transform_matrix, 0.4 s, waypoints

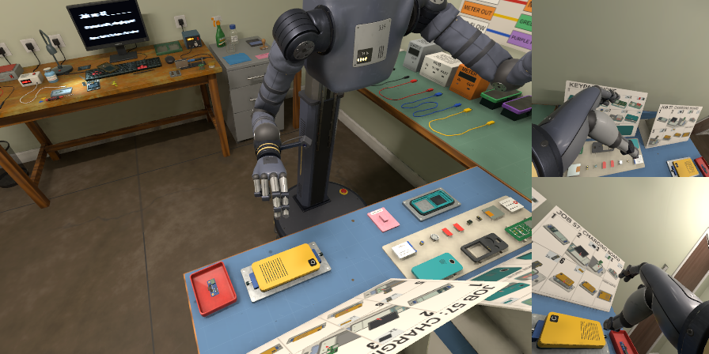R 418 -448 178, 68 -26 -69, 64 -24 73, 88, tips 15 -5 124, 24 98 125, 7 98 125, -10 40 66, -21 39 59. L 607 80 398, 5 -83 -55, -99 -10 5, 96, tips 15 12 123, 21 -106 124, 4 -106 125, -13 -107 122, -28 -104 102. Base. Camera 793 -621 680, -68 26 -69, 41 91 -5
right matrix: 0.354 0.643 0.679 0.418 0.935 -0.237 -0.263 -0.448 -0.008 0.728 -0.686 0.178; gripper: 0.088; thumb: 0.015 -0.005 0.124; index: 0.024 0.098 0.125; middle: 0.007 0.098 0.125; ring: -0.010 0.040 0.066; little: -0.021 0.039 0.059
left matrix: 0.097 -0.994 0.051 0.607 -0.548 -0.096 -0.831 0.080 0.831 0.052 -0.554 0.398; gripper: 0.096; thumb: 0.015 0.012 0.123; index: 0.021 -0.106 0.124; middle: 0.004 -0.106 0.125; ring: -0.013 -0.107 0.122; little: -0.028 -0.104 0.102
base: 0.000 0.000 0.000

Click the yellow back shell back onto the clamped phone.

right matrix: 0.370 0.595 0.714 0.411 0.929 -0.239 -0.282 -0.447 0.003 0.767 -0.641 0.182; little: -0.021 0.040 0.059
left matrix: 0.097 -0.994 0.052 0.607 -0.548 -0.097 -0.831 0.080 0.831 0.052 -0.554 0.398
